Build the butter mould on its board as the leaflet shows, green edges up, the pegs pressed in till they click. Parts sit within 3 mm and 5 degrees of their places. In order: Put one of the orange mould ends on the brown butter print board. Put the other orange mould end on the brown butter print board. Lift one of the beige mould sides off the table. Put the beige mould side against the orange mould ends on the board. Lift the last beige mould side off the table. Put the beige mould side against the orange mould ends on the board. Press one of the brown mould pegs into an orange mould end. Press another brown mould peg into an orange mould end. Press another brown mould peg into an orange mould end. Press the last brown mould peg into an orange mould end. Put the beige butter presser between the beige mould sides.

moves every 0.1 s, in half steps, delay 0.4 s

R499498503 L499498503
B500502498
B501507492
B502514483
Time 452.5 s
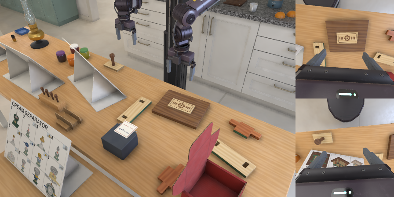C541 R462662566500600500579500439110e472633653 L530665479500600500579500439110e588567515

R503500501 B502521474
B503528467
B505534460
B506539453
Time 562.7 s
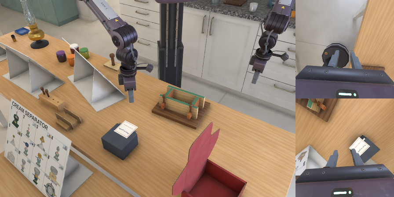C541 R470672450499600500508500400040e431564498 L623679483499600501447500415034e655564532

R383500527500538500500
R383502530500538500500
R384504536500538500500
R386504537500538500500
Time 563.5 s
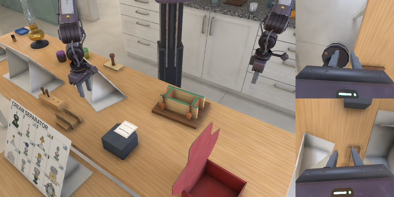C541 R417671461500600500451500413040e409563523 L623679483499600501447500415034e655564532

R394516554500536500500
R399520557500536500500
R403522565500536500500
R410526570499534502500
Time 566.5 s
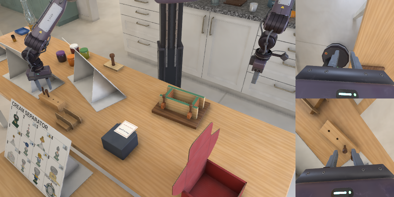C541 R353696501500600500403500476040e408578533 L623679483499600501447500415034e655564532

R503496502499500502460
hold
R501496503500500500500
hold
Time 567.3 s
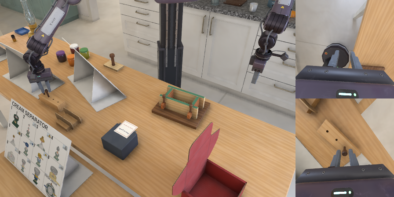C541 R352699502500600500403500476016e410582532 L623679483499600501447500415034e655564532

R502482501
R502462501
R501446503
R506436502
R524438485500506500500
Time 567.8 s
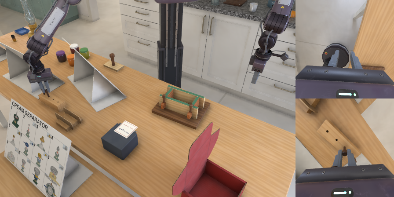C541 R353698502500600500403500476014e410582531 L623679483499600501447500415034e655564532

R547448466500512500500
R570452446501516498500
R587452435501520498500
R598454436500522500500
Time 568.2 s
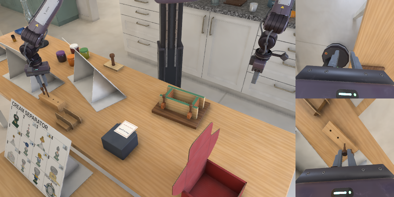C541 R353687501500600500403500477014e405571536 L623679483499600501447500415034e655564532

R606460443500522500500
R611466454500524500500
R616470460500526500500
R620474465500526500500
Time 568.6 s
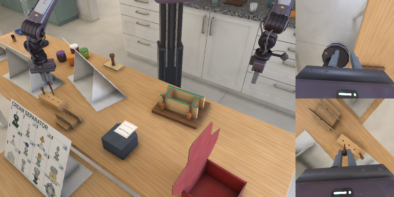C541 R369676488500600500401500490014e403564540 L623679483499600501447500415034e655564532

R622478469501524498500
R623480472501524498500
R622482473498526499500e510500461
R624484477498526499500
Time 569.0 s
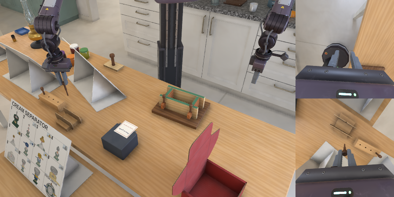C541 R394669478499600500400499509014e403562542 L623679483499600501447500415034e655564532

R625486483500526500500
R624488487500524500500
R624490487500524500500
R625492490501526498500
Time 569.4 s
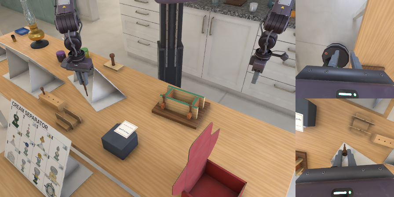C541 R421665471500600499404500527014e404562536 L623679483499600501447500415034e655564532

R625494493501526498500e546510425
R626496496500526500500
R625496497500524500500
R627498501500524500500
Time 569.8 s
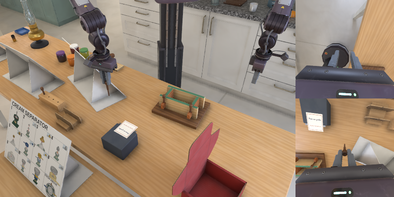C541 R452663467500600500412500547014e411565521 L623679483499600501447500415034e655564532

R625500504498524499500
R625504507498524499500e585506432
R624506509500524500500e596498432
R622506512500524500500e603496439
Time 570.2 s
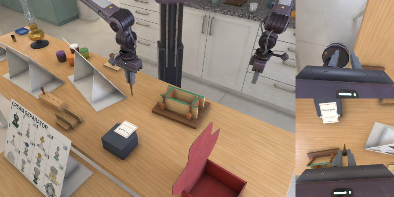C541 R476662465500600500420500561014e419567509 L623679483499600501447500415034e655564532

R621510517500524500500e606502451
R621512521498524499500e607516463
R618516529498522499500e609524474
R616520535501522498500e612512481
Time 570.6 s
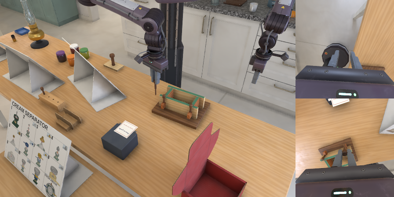C541 R504664467499600500433500574014e438569494 L623679483499600501447500415034e655563532

R613524540501520498500e612514491
R605526541498518499500e604524503
R595526542498516499500
R567518533498512499500
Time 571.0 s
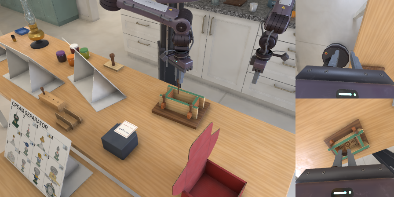C541 R531667471499600500447500585014e461572485 L623679483499600501447500415034e655564532

R540510522500508500500
R517504511
hold
hold
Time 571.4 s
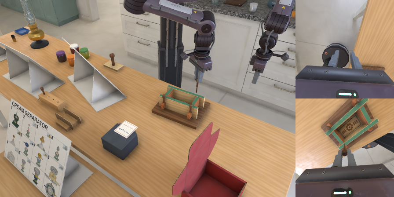C541 R554673480499600500459500591014e484576485 L623679483499600501447500415034e655564532

hold
hold
hold
hold
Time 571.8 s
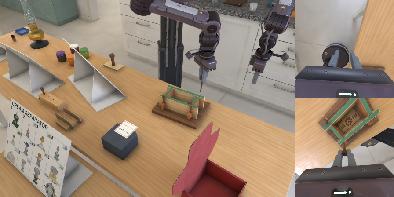C541 R558674482499600500461500592014e490578487 L623679483499600501447500415034e655564532

hold
R493500500
hold
hold
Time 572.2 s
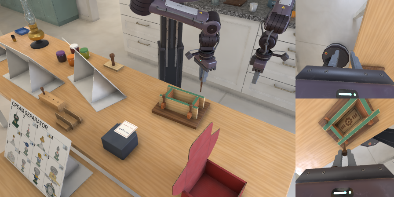C541 R558674482499600500461500592014e490578487 L623679483499600501447500415034e655564532

R496498502
hold
R498498503
R499506504497500501500
R502518508493500503500
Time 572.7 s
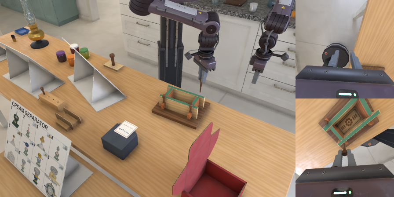C541 R557674481499600500461500592014e489578487 L623679483499600501447500415034e655564532

R502530508493500503500
R500540507496500502500
R498538503497500501500
R497528501
R497520501
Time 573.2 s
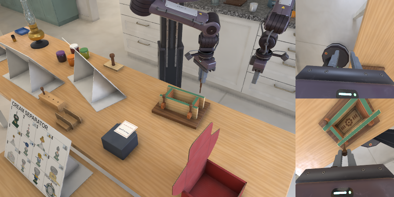C541 R557676482498600498461501592014e491579487 L623679483499600501447500415034e655564532

R496514502
R498508503
hold
hold
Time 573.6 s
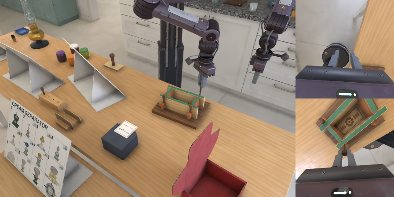C541 R558684482497600496461503592014e493583489 L623679483499600501447500415034e655564532

R497510501501500498500
R496520499504500498500
R494522498505500496500
R494520498506500494500
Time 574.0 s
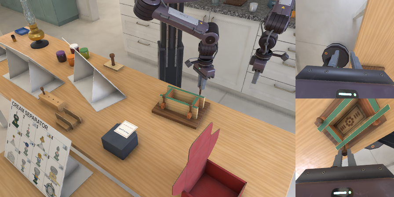C541 R558686482497600496461503592014e493584490 L623679483499600501447500415034e655564532

R496526499
R496528502
R496528502
R494528501
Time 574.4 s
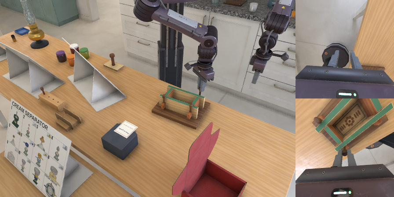C541 R557690482499600498461501592014e493586490 L623679483499600501447500415034e655564532

R494520501
hold
hold
R496506502
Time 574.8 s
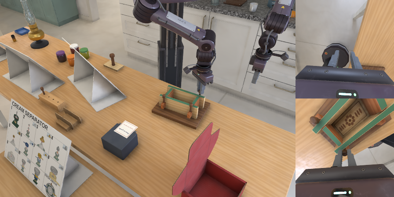C541 R557694482500600500461500592014e493589492 L623679484499600501447500415034e655564532

R497502501500500500526
R497500501
hold
hold
hold
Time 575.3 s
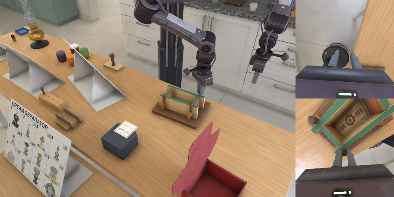C541 R557695482500600500461500592014e493589492 L623679483499600501447500415034e655564532

hold
R498494503
R499480502
R493464500
